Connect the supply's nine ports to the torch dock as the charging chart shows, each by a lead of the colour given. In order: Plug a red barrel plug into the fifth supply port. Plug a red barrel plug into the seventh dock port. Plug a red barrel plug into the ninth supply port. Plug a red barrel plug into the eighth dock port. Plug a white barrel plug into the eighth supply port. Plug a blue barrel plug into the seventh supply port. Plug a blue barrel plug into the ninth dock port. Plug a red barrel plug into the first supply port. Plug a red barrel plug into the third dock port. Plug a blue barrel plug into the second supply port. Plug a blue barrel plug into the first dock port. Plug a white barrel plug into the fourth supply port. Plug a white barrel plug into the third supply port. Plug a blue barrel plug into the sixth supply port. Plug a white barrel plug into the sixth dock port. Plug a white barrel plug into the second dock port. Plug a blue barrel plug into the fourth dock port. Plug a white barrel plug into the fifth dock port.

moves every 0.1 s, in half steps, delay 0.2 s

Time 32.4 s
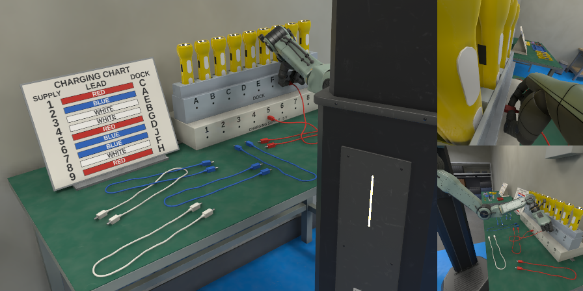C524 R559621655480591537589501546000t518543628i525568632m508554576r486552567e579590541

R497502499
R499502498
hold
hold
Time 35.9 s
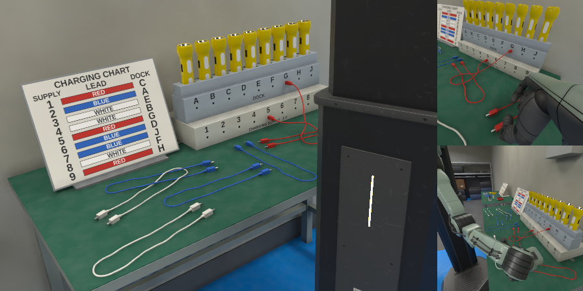C524 R630632624472590468423499564017t522531629i523582630m508553590r486548579e638583548

R510538497502488499500
R506536498501496497500
R504524499
hold
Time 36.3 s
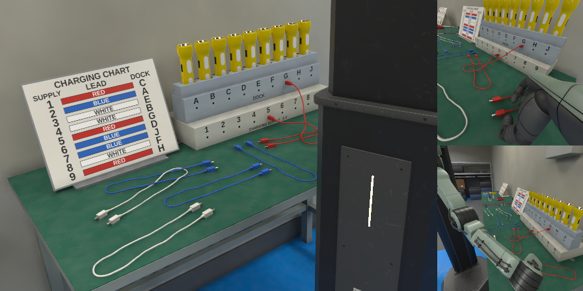C524 R634640623478590464414499551017t522531629i523582630m508553590r486548579e641572555

R500502500
hold
hold
R493502498
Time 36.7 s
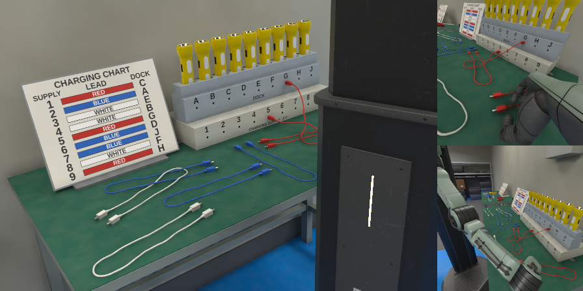C524 R634643623479591464414500551017t522531629i523582630m508553590r486548579e642571556

R483506493
R475516489
R475526487
R482530491
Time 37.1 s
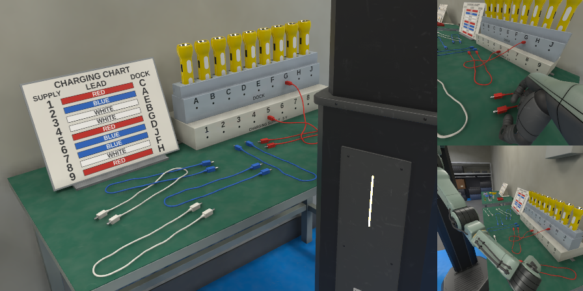C524 R633644622479591464414500551017t522531629i523582630m508553590r486548579e640574555

R492528496
R498518501
R500506500
hold
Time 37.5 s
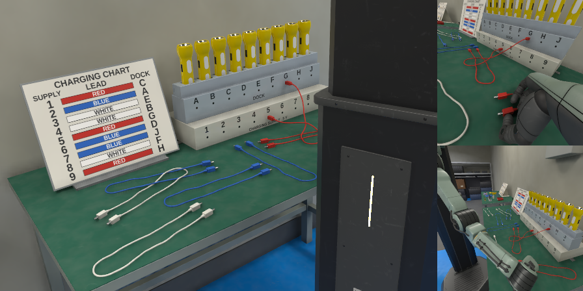C524 R629650620479591463414500551017t522531629i523582630m508553590r486548579e638577553

Ri499499500
Rt500504500i500496500
Ri500495500
hold
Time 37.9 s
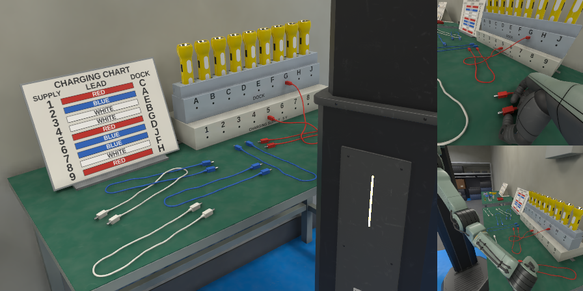C524 R629651620479591464414500551017t523531629i523582630m508553590r486548579e638577553

Rt499503500i500495500
Ri500495500
Rt499502500
Rt499503500i500495500
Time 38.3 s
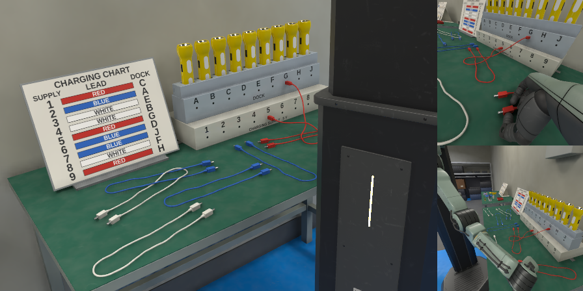C524 R629651620479591464414500551012t523534629i523577630m508553590r486548579e638577553

Rt500504500i501495500
Ri501495500
Rt499504500i500498500
Rt499501499i500498499
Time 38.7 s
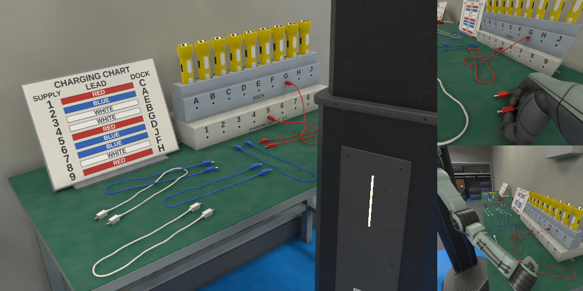C524 R629651620479591464414500551007t523536629i524571631m508553590r486548579e638577553

Rt500508496i501491495m500500497r500500498
Rt501516492i503484491m500499496r500500496
Rt502518491i503483490
Rt502513494i502488493m500500496r500500496
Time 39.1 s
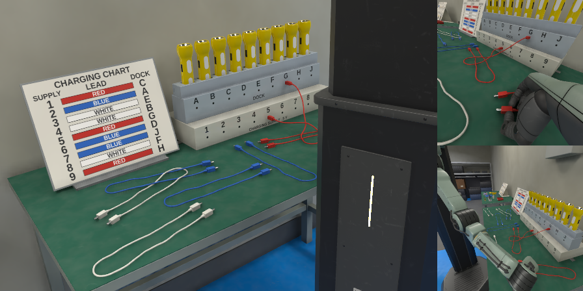C524 R629651620479591464414500551003t522539628i525568630m508553589r486548579e638577553

Rt501511496i499490496m500500496r500500497
Rt501508497i499492497m500500496r500500497
Ri500492496m500500496r500501497
R500500500m500500496r500501497
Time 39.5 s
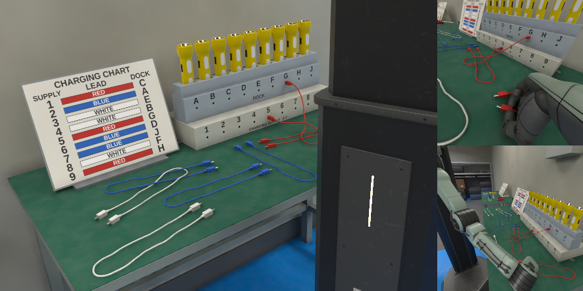C524 R629651620479591464414500551000t523540628i526567630m508552584r486549574e638577553

R500484500
R499462503500502500500t501509496m500500497r500501497
R497450505500510500500i502491495m500501497
R495452504500522500500r500501498
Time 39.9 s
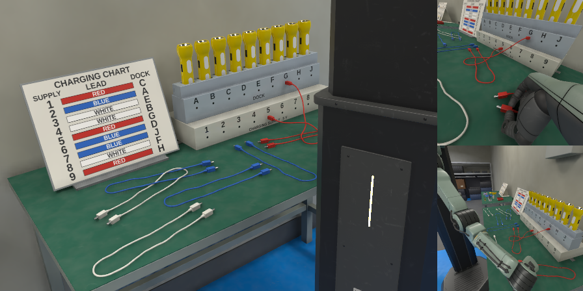C524 R629650620479591464414500551001t523540628i525567631m508552579r486549571e638577553

R494454506500528500500t501512495i502489494m500502499r500502499
R492460507499534503500t502514493i502487492
R487466513499544503500t502516492i503485491
R484470516499552503500t503519490i504482488
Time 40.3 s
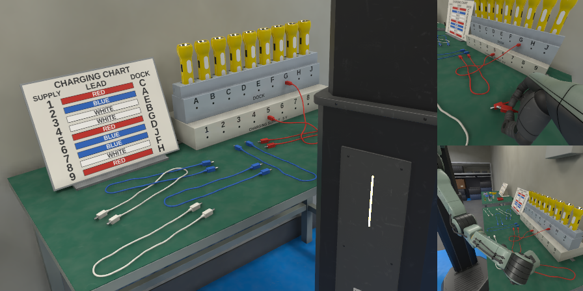C524 R628639621475591468422500562001t522540628i525567631m508553576r486551568e636586546

R479476519500560500500t503520490
R474486523500568500500
R471494526501574502500
R469502529501574502500
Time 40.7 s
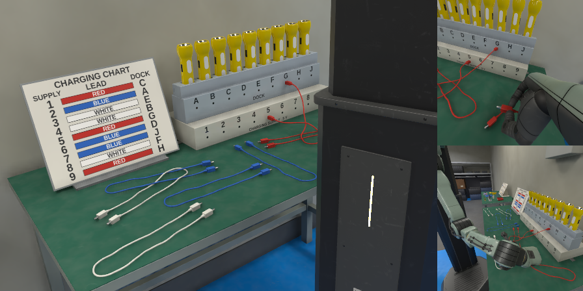C524 R624632626464591479451500587001t522540628i525567631m508554576r486552568e631596535

R469508529500570500500
R471512528502564499500
R471514528502560499500
R469514529502558499500
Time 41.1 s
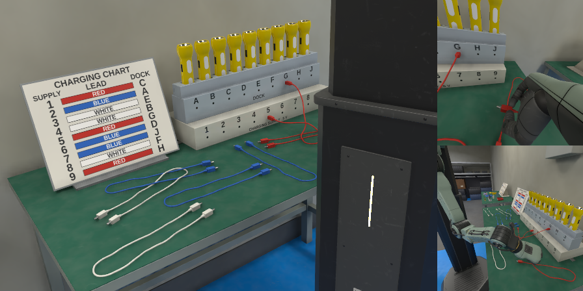C524 R617632633457590501504501600001t522540628i525567631m508554576r486552568e621605523

R469516529501556497500
R468518530499554498500
R467520534499552498500
R466522538501550497500
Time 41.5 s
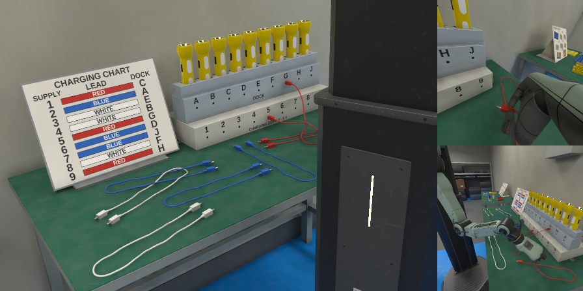C524 R612634639461590518542501591001t522540628i525567631m508554576r486552568e612608518

R464522543501548497500
R462524544499544498500
R462522544499536498500
R469518540502520499500
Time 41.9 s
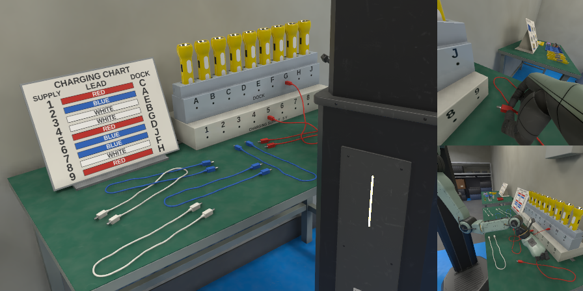C524 R604639648472590532577501564001t522540628i525567631m508554576r486552568e605606523

R476514531502508499500
R489508516
hold
Rt503518491i503483489m500500499r500500499
